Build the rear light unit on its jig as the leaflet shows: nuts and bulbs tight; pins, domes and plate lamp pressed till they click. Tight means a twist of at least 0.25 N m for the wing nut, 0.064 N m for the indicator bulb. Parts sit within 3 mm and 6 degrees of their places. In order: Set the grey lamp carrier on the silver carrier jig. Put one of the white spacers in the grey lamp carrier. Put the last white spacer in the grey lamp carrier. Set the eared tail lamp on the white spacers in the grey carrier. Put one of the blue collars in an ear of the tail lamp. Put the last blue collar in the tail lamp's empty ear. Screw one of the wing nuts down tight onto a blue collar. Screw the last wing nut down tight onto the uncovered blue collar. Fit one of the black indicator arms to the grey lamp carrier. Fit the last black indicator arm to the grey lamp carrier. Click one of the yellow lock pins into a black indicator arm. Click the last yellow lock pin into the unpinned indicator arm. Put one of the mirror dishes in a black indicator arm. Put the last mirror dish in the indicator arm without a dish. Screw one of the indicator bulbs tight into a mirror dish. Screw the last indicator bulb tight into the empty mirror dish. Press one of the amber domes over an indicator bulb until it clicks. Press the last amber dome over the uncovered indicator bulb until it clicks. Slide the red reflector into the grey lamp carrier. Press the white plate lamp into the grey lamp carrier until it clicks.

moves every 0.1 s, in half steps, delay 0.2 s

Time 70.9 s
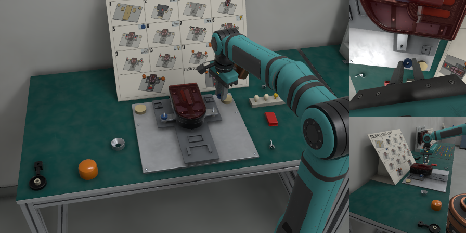C543 R543741528501600500449500586023

R486508485
hold
hold
hold
hold
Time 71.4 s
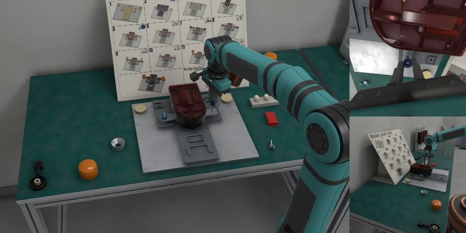C543 R538743523500600500449500586023

hold
hold
hold
R503498499
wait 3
R502506497
R502516497
R502526497
R502532497
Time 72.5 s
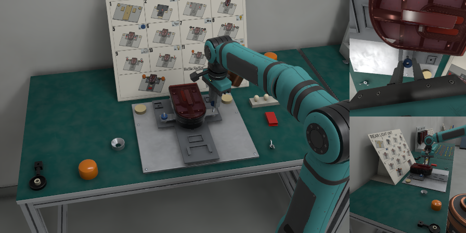C543 R539744523500600500449500586023

R502534497
R501534498
R501524498
R501514498
hold
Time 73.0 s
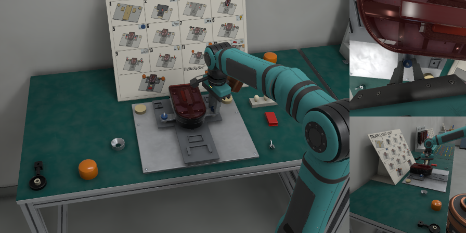C543 R539751523500600500449500586023

hold
hold
R501498498500500500511
hold
hold
hold
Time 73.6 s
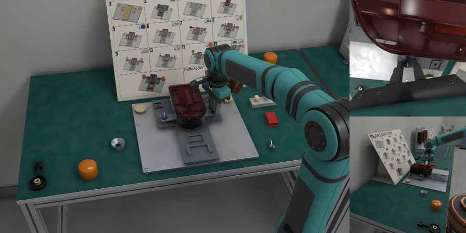C543 R539752523500600500449500586034

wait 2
R502476501500496500500
R507454504500488500500
R521430515502466501500
R537422528502440501494
R551432542500414500500
R562446551500394500500
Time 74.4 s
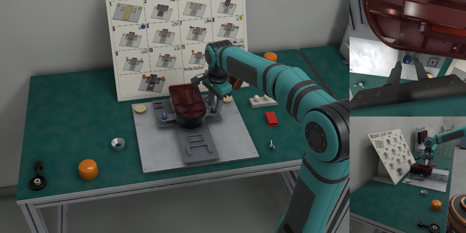C543 R540747524500600500443500582034

R569466555500384500500
R573480559500378500500
R574492560500376500500
R574500560502374499500
R573506560502374500500
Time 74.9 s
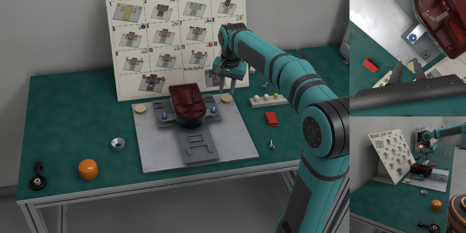C543 R551737534500600500404500528028

R575510558502374500500
R575514558500376500500
R575516560501376498500
R573518561501376498500
R574520559501374499500
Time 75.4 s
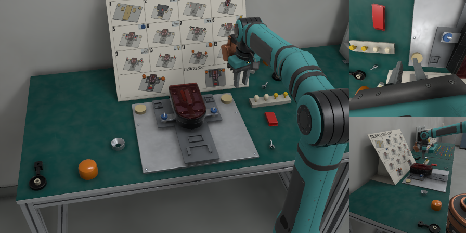C543 R566738546499600500416499446028

R572522560500374500500
R573524561500374500500
R574528560500376500500
R573530558500376500500
R569532554500384500500
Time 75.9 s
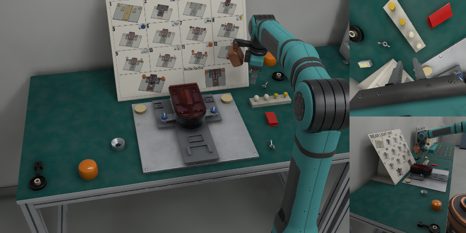C543 R580743558500600500485500401028

R562534549500396498500
R548528539503416499500
R535522528501438498500
R520512517500462500500
hold
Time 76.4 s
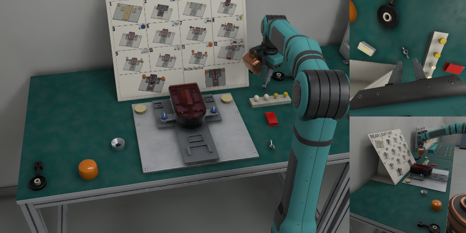C543 R593749569500600500557500418028

hold
hold
R500498497
hold
hold
hold
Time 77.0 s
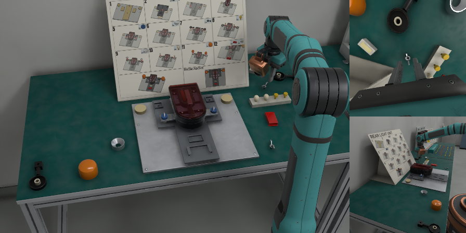C543 R596751571500600499570500429028

hold
R497498497
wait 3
R496518496
R494538494501502499500
R494548494
R496544496
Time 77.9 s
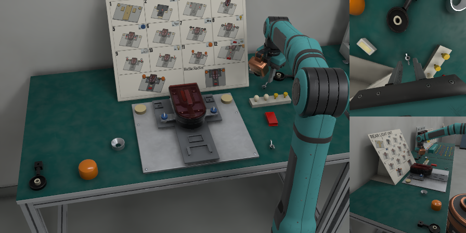C543 R596752571500600499570500429028

R499528496
hold
R500504497
R499498499500500500472
hold
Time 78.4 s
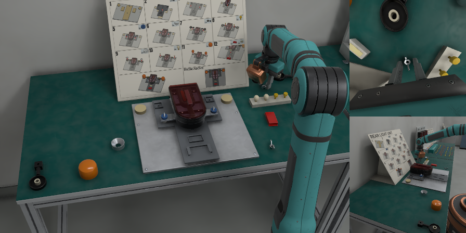C543 R595760570500600500569500428028

hold
hold
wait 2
R497474497501498501500
R491448492501496501500
R474420475500486500500
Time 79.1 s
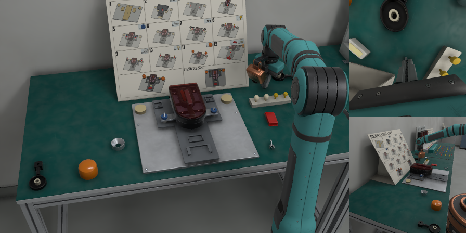C543 R595760570500600500569500428003

R453404457500476500500
R428408439500466500500
R413420425500458500500
R401442416500452500500
R397458412500448500500
